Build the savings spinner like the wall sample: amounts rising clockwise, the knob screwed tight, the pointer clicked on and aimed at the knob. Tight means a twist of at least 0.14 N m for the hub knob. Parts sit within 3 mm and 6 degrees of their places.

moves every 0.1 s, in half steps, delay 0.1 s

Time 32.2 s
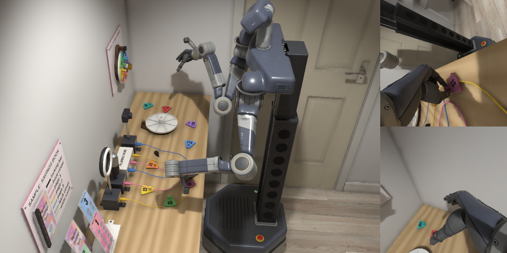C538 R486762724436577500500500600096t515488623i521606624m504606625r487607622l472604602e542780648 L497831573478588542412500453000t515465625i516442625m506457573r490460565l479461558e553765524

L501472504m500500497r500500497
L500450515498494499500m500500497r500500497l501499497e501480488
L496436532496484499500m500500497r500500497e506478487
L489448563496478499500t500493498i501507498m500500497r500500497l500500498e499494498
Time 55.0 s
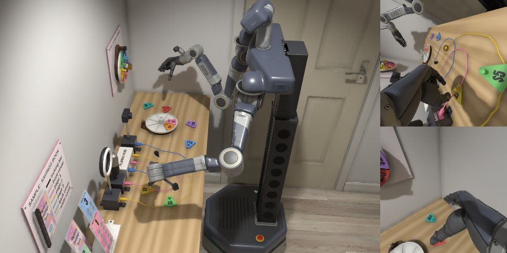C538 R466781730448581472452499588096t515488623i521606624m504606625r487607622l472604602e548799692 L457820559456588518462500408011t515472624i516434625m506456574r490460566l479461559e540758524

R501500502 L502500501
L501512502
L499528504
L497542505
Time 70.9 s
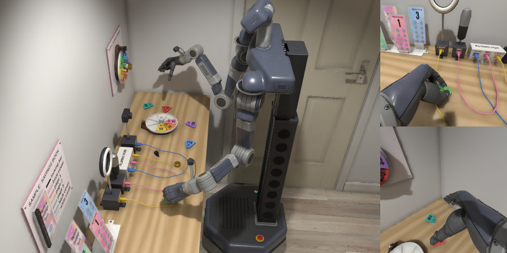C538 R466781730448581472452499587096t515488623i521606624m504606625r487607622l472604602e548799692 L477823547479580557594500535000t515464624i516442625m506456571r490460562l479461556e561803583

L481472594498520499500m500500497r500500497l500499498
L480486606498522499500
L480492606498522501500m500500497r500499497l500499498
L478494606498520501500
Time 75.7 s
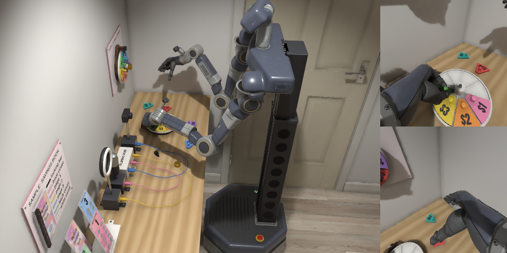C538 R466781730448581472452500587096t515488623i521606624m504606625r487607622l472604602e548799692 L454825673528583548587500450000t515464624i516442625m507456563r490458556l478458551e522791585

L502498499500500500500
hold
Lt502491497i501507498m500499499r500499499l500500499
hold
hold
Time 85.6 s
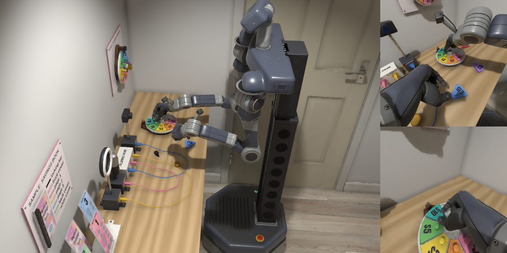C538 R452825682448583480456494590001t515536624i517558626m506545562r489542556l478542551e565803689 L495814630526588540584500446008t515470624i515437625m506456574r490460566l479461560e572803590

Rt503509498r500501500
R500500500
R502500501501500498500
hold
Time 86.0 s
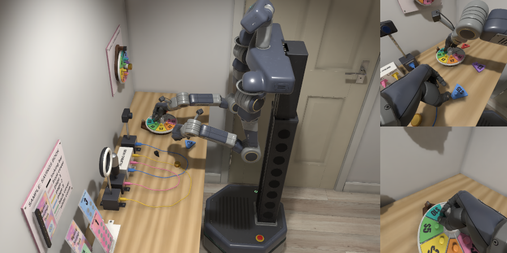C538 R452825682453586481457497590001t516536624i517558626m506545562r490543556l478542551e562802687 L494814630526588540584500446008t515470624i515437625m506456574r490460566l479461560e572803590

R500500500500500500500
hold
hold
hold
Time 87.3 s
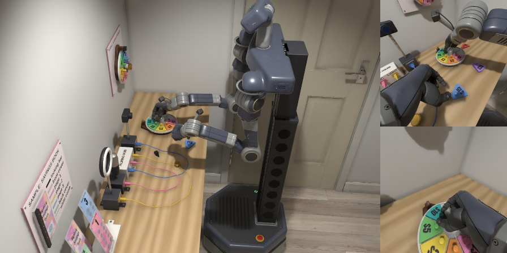C538 R452825682453586481457497590008t516531625i517563626m506545562r490543556l478542551e562802687 L495814630526588540584500446008t515470624i515437625m506456574r490460566l479461560e572803590

R502486501i499499499m500499507r500499503l501499503 L497516503500514500500
R501472502499498502500m500501504r500497504l500499502 L492532506500528500500i500498500
R505452514499490504500m500501503r500498504l500500502 L490540508500534500500
R512440532497482503500m500500502 L492536508499532502500
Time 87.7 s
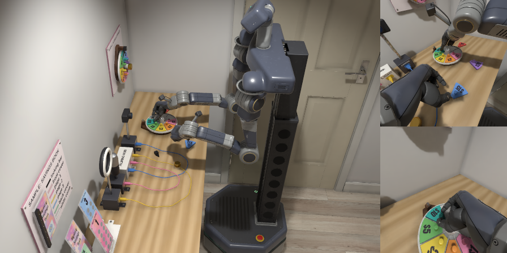C538 R452822682453586480456497590008t516530625i516563625m507544570r490541562l478540556e561802687 L494818631530588537578500438010t515471624i515436625m506456574r490460566l479461560e568803588

R523446560495474505500 L497522505499520502500
R531460587493470504500m500500502r500501501l500500501
R535470600492470506500m500500502
R535476602494470507500r500500501
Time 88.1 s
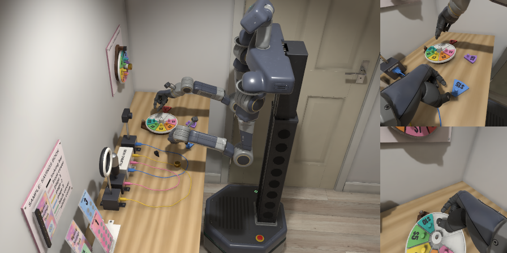C538 R456811694455584469441499581008t516530625i515563625m507544573r490540565l478540558e567803690 L492823632535588532567500426011t515472624i515435625m506456574r490460566l479461560e562803584

R535480600494468507500
R533480600493468504500l501499501
R531482599493468504500
R531490593493470504500
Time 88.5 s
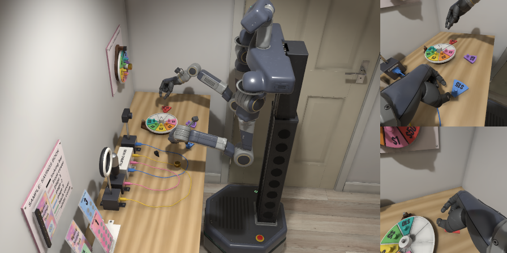C538 R464806716460580455425500566008t516530625i515563625m507544574r490540566l478540559e566803691 L493823632534588532568500426011t515472624i515435625m506456574r490460566l479461560e563803584

R524508564495474505500
R514522533497482503500
R505518512499492502500
hold
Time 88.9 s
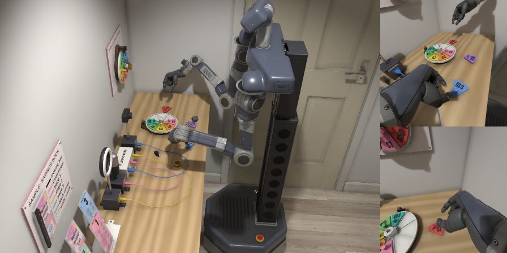C538 R469807730467577445414500552008t516530625i515563625m507544574r490540566l479539559e556801694 L492823632534588532568500426011t515472624i515435625m506456574r490460566l479461560e563803584

R501500496500500500500
hold
hold
hold
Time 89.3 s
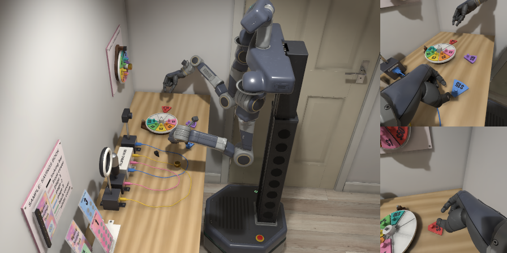C538 R469809730468576444413500550008t516530625i515563625m507544574r490540566l479539559e556801694 L492823632534588532568500426011t515472624i515435625m506456574r490460566l479461560e563803584

R502498501
L502500501
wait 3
L511508507
L519518515
L525528521
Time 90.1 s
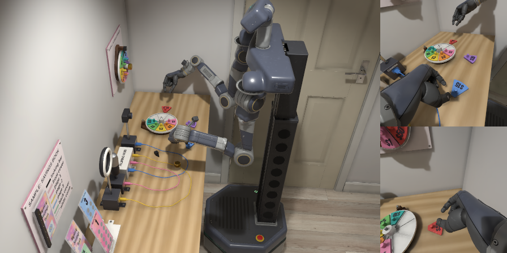C538 R469809730468577444413500550008t516530625i515563625m507544574r490540566l479539559e556801694 L493824633535588532568500426011t515472624i515435625m506456574r490460566l479461560e564803585

R502498499 L527534522
L521530516
L511520507
L503508503
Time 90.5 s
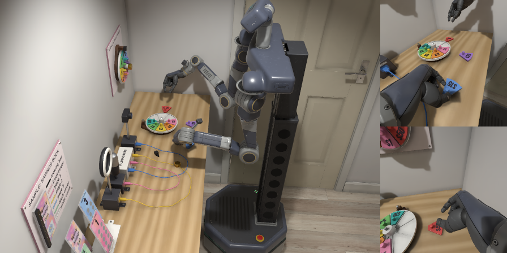C538 R469809730468576444413500550008t516530625i515563625m507544574r490540566l479539559e556801694 L498830637535588532568500426011t515472624i515435625m506456574r490460566l479461560e570803589

L502502501
hold
hold
L502498499
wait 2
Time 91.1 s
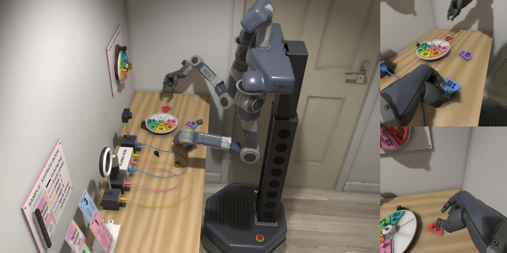C538 R469809730468577444413500550008t516530625i515563625m507544574r490540566l479539559e556801694 L498831638534588532568500426011t515472624i515435625m506456574r490460566l479461560e571803589

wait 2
Lt500496500i500505500
hold
Lt500496500i501505500
Lt500497500i501505500
Lt500497500i501505500
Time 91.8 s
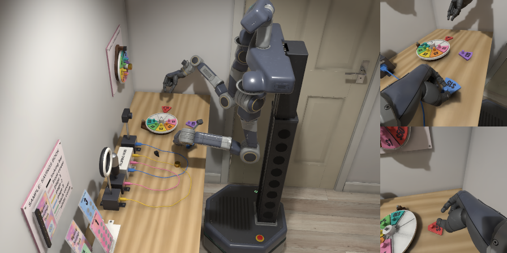C538 R469809730468577444413500550008t516530625i515563625m507544574r490540566l479539559e556801694 L498831637534588532568500426005t515468624i516440626m506456574r490460566l479461560e571803589

L501498498502498501500t499497500i500505500
Lt500499500i500503499
L502498499t501494498i501507497m500500498r500500498l500500499
L502488499t501491497i501509496m500500497r500500497l500500497
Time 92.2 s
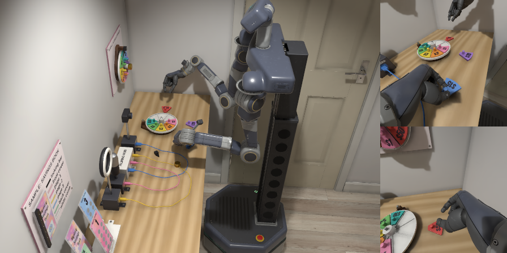C538 R469809730468577444413500550008t516530625i515563625m507544574r490540566l479539559e556801694 L498831637534588533568501427002t515467625i516443626m506456574r490460566l479461560e571803590

L502474499i501508497m500500497l501500497
L499450502501490498500t501490497i502509497m500500497r500500497
L494430509502478499500m500500497r500500497l501499497
L476432527504470499500m500500497
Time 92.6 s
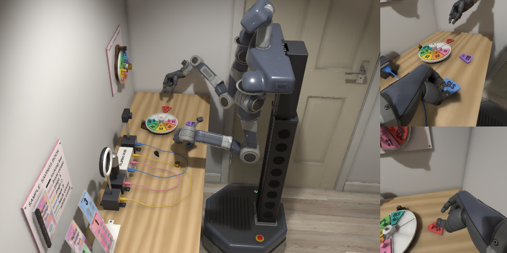C538 R469809730468577444413500550008t516530625i515563625m507544574r490540566l479539559e556801694 L498825638534588534571500429001t515466624i516444625m506456571r490460563l479461557e571803589

L458448549506464500500t501491498i501509497m500500497r500500497l500500498
L446468564506464500500m500500497r500500497l500500498
L440484569504464499500
L438490570504462501500m500500497r500499498l500499498e432494469
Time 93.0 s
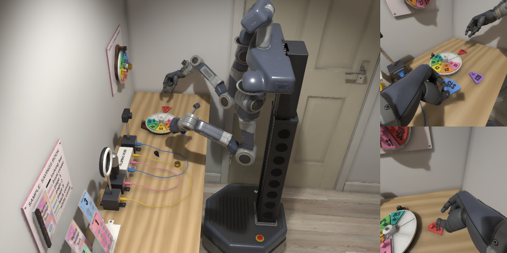C538 R469809730468577444413500550008t516530625i515563625m507544574r490540566l479539559e556801694 L489814648525586544586502448001t515466624i516444625m506456567r490460559l479460554e564803585

L437492572506462502500
L439492573506462502500
L439492573505462503500m500499498r499499499l500499499
L437490572505462503500
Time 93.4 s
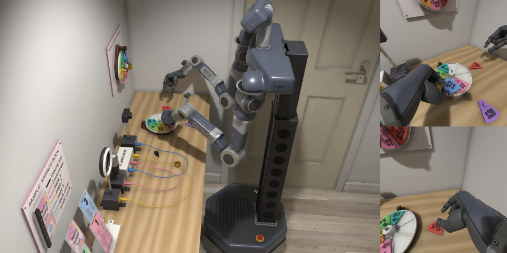C538 R469809730468577444413500550008t516530625i515563625m507544574r490540566l479539559e556801694 L475812664512585551596503474001t515466624i516443625m507456564r491459557l479460552e548801581

L437492574505462503500
L439498575505462503500r500498499
L442506569503462503500
L458528551503466505500
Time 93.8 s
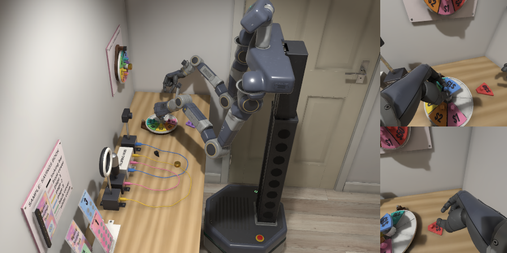C538 R469809730468577444413500550008t516530625i515563625m507544574r490540566l479539559e556801694 L463811678497583555600505498001t515466624i516443625m507455562r490459557l478459551e530795589

L478550529503474505500
L492550508501484502500
L499534498
L501516496
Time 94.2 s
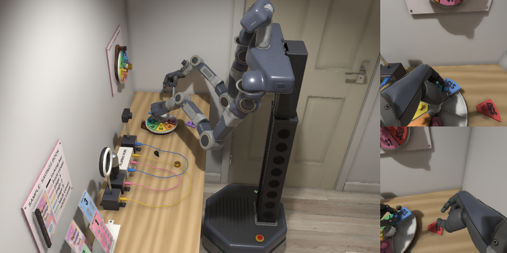C538 R469809730468576444413500550008t516530625i515563625m507544574r490540566l479539559e556801694 L454819689483582555598507520001t515466624i516443625m507455562r490457556l478459551e527793597

hold
hold
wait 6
L501496496
hold
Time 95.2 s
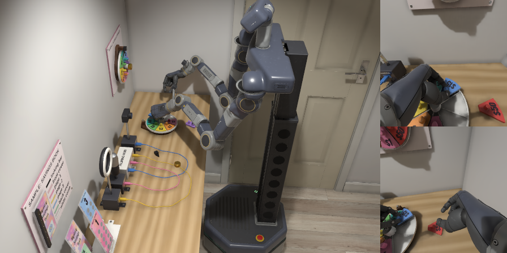C538 R469809730468576444413500550008t516530625i515563625m507544574r490540566l479539559e556801694 L454821688483582555598507521001t515466624i516443625m507455562r490457556l478459551e527793597

hold
hold
L501504498502500499500
L499510496504500499500
L499514496
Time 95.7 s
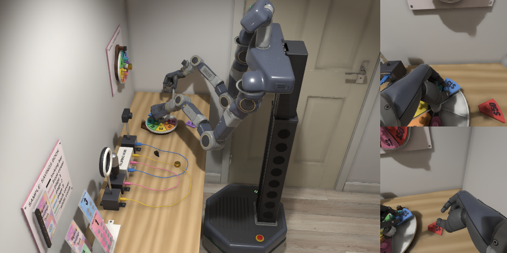C538 R469809730468576444413500550008t516530625i515563625m507544574r490540566l479539559e556801694 L454821688483582555598506521001t515466624i516443625m507455562r490457556l478459551e527793597

L501514496e495498497
L505508497497500497500
L505502495494498492500
L503500497492498490500
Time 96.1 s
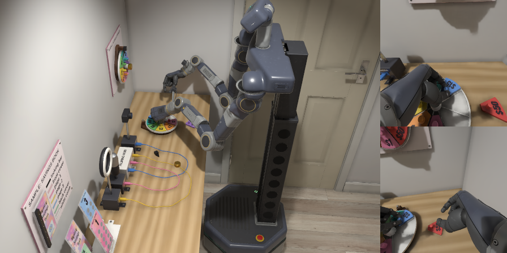C538 R469809730468576444413500550008t516530625i515563625m507544574r490540566l479539559e556801694 L454824688484582555598505521001t515466624i516443625m507455562r490457556l478459551e527793596

L501500498490498489500
L500498500493500494500
L500498500497500497500
hold
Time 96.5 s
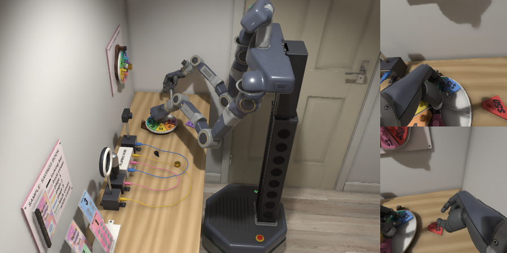C538 R469809730468576444413500550008t516530625i515563625m507544574r490540566l479539559e556801694 L454824688489586550598500522001t515466624i516443625m507455562r490457556l478459551e524791598

L501498498
hold
hold
hold
Lt500495499i500504499
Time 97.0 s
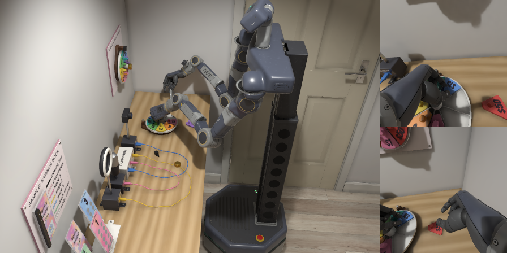C538 R469809730468576444413500550008t516530625i515563625m507544574r490540566l479539559e556801694 L454825688489586550598500522001t515466624i516443625m507455562r490457556l478459551e524791599

Lt501500500i500501500
Lt500502500i500499500
Lt500503500i500498500
Lt500503500i500496500
